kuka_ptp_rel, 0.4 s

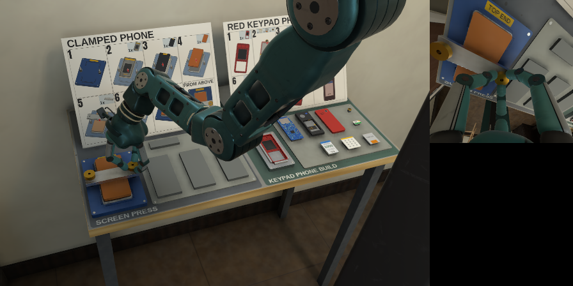R joints 3 20 68 36 -77 105, 514 36 44, -2 -3 -100, -39 -92 4, 20, tips 0 -17 152, 16 9 152, -17 10 152. Torso joints 827. Base. Camera -151 439 818, 51 -54 -67, -68 -73 7

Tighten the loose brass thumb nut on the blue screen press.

PTP_REL {A1 -3.31, A2 -5.07, A3 7.65, A4 -15.91, A5 16.04, A6 38.24}
GRIP(19.9)
